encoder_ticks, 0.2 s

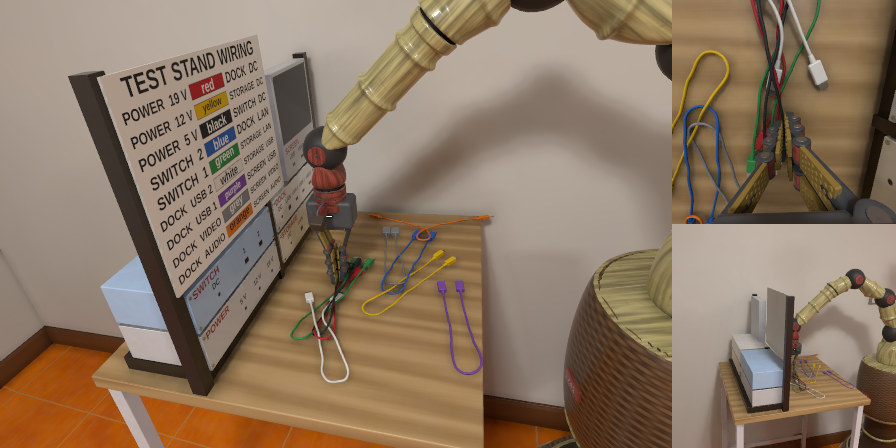R joints 15 23 29 81 0 46 83, 638 -163 22, 1 0 -100, 99 -15 1, 2. Torso joints 115. Base. Camera 515 573 549, 14 -87 -48, -99 -10 -10
2221,2315,2377,2965,2053,2574,2994,2,115,0,0,2048

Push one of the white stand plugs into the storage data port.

2221,2315,2378,2965,2053,2573,2994,0,115,0,0,2048
